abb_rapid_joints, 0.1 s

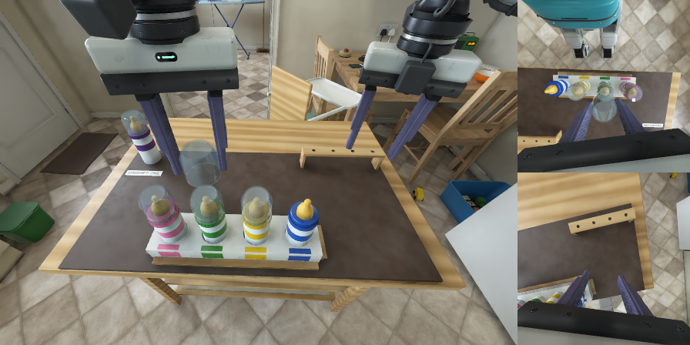R joints 112 44 -91 95 -73 102 -104, 460 -220 1068, 0 0 -100, -39 -92 0, 66. L joints 119 28 -88 103 -61 100 -94, 376 89 1104, -1 1 -100, -14 99 1, 56. Torso joints 344. Base. Head 0 46. Camera 151 0 1314, 70 0 -72, 0 -100 0
T_ROB_R: MoveAbsJ [112.0,44.1,-91.1,95.4,-72.5,102.3,-104.0], vmax, fine, tool0;
T_ROB_R: g_MoveTo 66.2;
T_ROB_L: MoveAbsJ [118.8,28.2,-87.7,102.9,-61.1,99.9,-94.1], vmax, fine, tool0;
T_ROB_L: g_MoveTo 55.8;
Set_torso [343.7];
Set_base [0.0,0.0,0.0];
Set_head [0.0,45.9];

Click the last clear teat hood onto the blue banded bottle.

T_ROB_R: MoveAbsJ [112.0,44.2,-91.0,95.4,-72.5,102.3,-104.1], vmax, fine, tool0;
T_ROB_L: MoveAbsJ [118.7,18.0,-86.5,97.2,-60.8,98.1,-89.5], vmax, fine, tool0;
T_ROB_L: g_MoveTo 40.2;
